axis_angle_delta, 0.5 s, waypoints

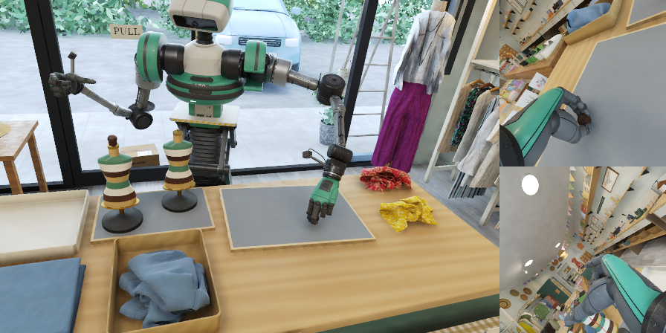R 383 -350 377, 54 83 17, 80 -56 22, 72, tips 15 -12 123, 15 105 124, 6 44 75, -10 40 66, -22 39 59. L 509 447 31, 1 0 -100, -90 44 -1, 14, tips 15 -32 124, 24 -59 125, 6 -63 125, -10 -40 60, -21 -40 55. Base. Camera 1429 239 697, -88 -2 -48, -6 100 7

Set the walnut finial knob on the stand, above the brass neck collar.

right position: 0.4 0.5 -1.1; rotation: -0.17 0.88 0.44 4.5; gripper: 6.3; thumb: 0.0 0.6 0.2; index: 0.0 -1.2 0.2; middle: 0.0 0.0 0.0; ring: 0.0 0.0 0.0; little: 0.0 0.0 0.1
left position: 0.0 -0.1 1.8; gripper: 0.0; thumb: 0.2 -1.6 -0.5; index: -0.2 0.9 -0.3; middle: 0.0 0.9 -0.3; ring: 0.0 -0.2 -0.4; little: 0.0 -0.2 -0.4
base: 0.0 0.0 0.0
